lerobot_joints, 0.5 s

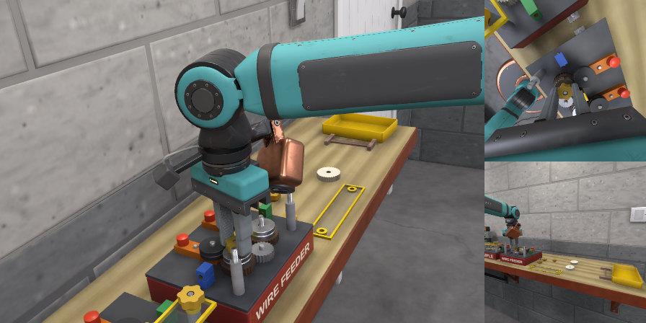R joints -7 -20 116 0 84 118, 449 44 978, 0 0 -100, 93 -37 0, 26. Camera 177 509 1350, 43 -80 -42, -90 -43 -9
{"j1.pos": -6.6, "j2.pos": -20.0, "j3.pos": 116.0, "j4.pos": -0.2, "j5.pos": 83.8, "j6.pos": 118.4, "grip.pos": 24}

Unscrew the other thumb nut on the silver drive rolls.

{"j1.pos": -6.4, "j2.pos": -20.1, "j3.pos": 116.0, "j4.pos": 0.0, "j5.pos": 83.8, "j6.pos": 50.3, "grip.pos": 0}
